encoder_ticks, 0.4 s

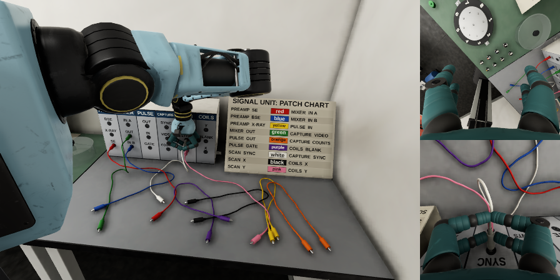R joints 28 84 -50 99 -99 69 140, 393 -466 91, 0 0 -100, 59 81 0, 0, tips 19 -5 108, 19 6 108, -19 12 107, -19 -10 107. L joints 125 16 -125 70 -50 83 -32, 547 106 361, 0 0 -100, 29 -96 0, 112, tips 19 66 131, 19 -66 131, -19 -66 131, -19 66 131. Torso joints 771. Base. Camera -256 -198 520, 76 -44 -48, -49 -87 3
2364,3006,1482,3171,922,2836,3645,0,19,-5,108,19,6,108,-19,12,107,-19,-10,107,3472,2230,631,2840,1477,2994,1680,112,19,66,131,19,-66,131,-19,-66,131,-19,66,131,771,0,0,2048

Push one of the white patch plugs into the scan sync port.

2370,2995,1485,3153,921,2844,3635,0,19,5,100,19,-10,94,-19,-2,96,-19,5,95,3470,2227,631,2835,1477,2995,1679,112,19,66,131,19,-66,131,-19,-66,131,-19,66,131,771,0,0,2048
